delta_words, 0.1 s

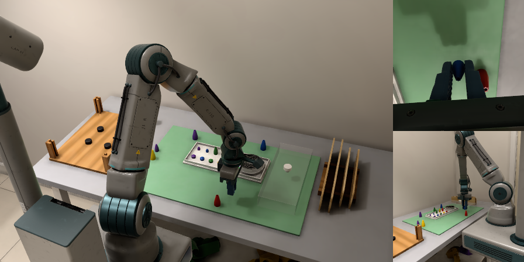R 81 966 992, 0 100 0, -37 0 -93, 16. Base. Camera 1026, -2 59 81, 100 4 0

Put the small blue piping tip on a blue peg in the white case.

R left 14 up 25 away 42 tipaway 0 close 16 B500500500
